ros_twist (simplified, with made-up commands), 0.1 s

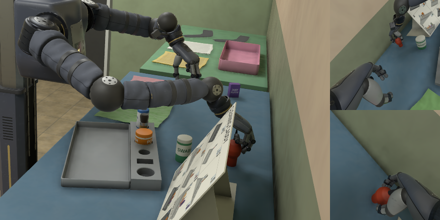R 701 -215 61, 0 0 -100, 98 21 0, 48, tips 15 13 125, 24 76 125, 6 76 126, -10 40 66, -21 39 59. L 506 54 172, 0 0 -100, -91 42 0, 41, tips 15 -18 124, 23 -75 125, 7 -75 126, -10 -40 66, -21 -39 60. Base. Camera 594 -1490 669, -9 92 -37, 99 13 9

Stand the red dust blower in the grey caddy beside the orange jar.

right_twist: {linear: {x: 0.000, y: 0.000, z: 0.000}, angular: {x: 0.00, y: 0.00, z: 0.00}}
right_gripper: {position: 0.029}
right_thumb: {thumb_x: 0.001, thumb_y: 0.045, thumb_z: -0.005}
right_index: {index_x: -0.001, index_y: -0.020, index_z: -0.005}
right_middle: {middle_x: 0.000, middle_y: -0.020, middle_z: -0.006}
right_ring: {ring_x: 0.000, ring_y: 0.000, ring_z: -0.010}
right_little: {little_x: 0.006, little_y: -0.001, little_z: -0.017}
left_twist: {linear: {x: 0.000, y: 0.000, z: 0.000}, angular: {x: 0.00, y: 0.00, z: 0.00}}
left_gripper: {position: 0.041}
left_thumb: {thumb_x: 0.000, thumb_y: 0.000, thumb_z: 0.000}
left_index: {index_x: 0.000, index_y: 0.000, index_z: 0.000}
left_middle: {middle_x: 0.000, middle_y: 0.000, middle_z: 0.000}
left_ring: {ring_x: 0.000, ring_y: 0.000, ring_z: 0.000}
left_little: {little_x: 0.000, little_y: 0.000, little_z: 0.000}
cmd_vel: {linear: {x: 0.000, y: 0.000}, angular: {z: 0.00}}
